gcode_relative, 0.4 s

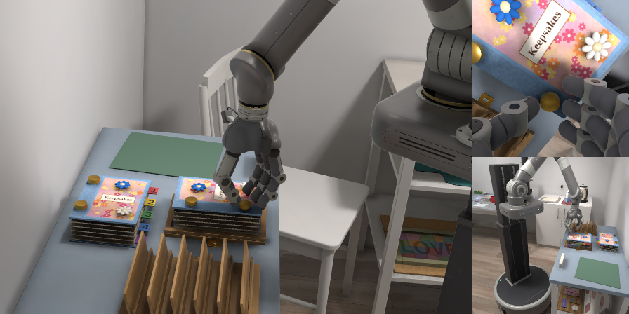R 332 316 103, 0 0 -100, -40 -92 0, 26, tips 0 -25 176, 30 22 178, 0 24 179, -30 22 178. Base. Camera -428 1441 866, 51 -73 -45, -79 -60 7

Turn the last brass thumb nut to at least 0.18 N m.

G91 G1 X-0.8 Y0.2 Z1.0 A0.2 B-0.1 C50.3 S25.4
